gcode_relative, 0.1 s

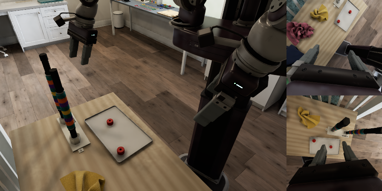R 391 -448 451, 24 -20 -95, 5 -98 21, 52. L 420 60 502, -5 -40 -92, -98 -16 12, 94. Base. Camera 766 145 763, -64 -49 -60, -61 79 0

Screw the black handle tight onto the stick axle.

G4 P0
